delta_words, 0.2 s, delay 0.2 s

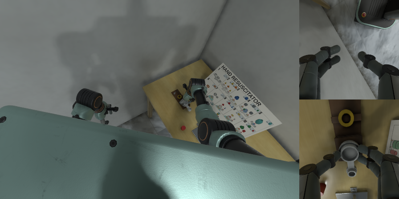R 252 840 362, 0 100 -1, 89 0 45, 32, tips 0 -25 145, 12 25 146, -12 24 146. L -228 687 209, 0 100 0, -3 0 -100, 34, tips 0 26 145, 12 -25 147, -12 -25 146. Base. Camera 1605, 0 91 42, 100 0 0

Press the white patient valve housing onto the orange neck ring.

R right 2 up 12 tipaway 0 close 17t500529487i500476491m500475491 L right 0 close 1t500500501i500500500m500500500 B500500500
